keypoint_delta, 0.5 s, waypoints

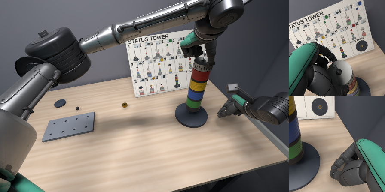R 273 435 354, -33 92 18, 48 0 88, 0, tips 15 39 124, 17 50 125, 6 44 68, -10 41 61, -21 40 55. L 173 223 401, 30 95 9, 27 1 -96, 35, tips 16 -13 125, 15 -81 125, 6 -45 64, -10 -42 57, -21 -41 52. Base. Head 25 33. Camera 1256, -5 67 74, 100 7 0

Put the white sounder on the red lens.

R500500500t501505499i500497499m500500500r500500500l500500500 L501505500499500495497500504t500503500i500497500m500500501r500501500l501501501 B500500500
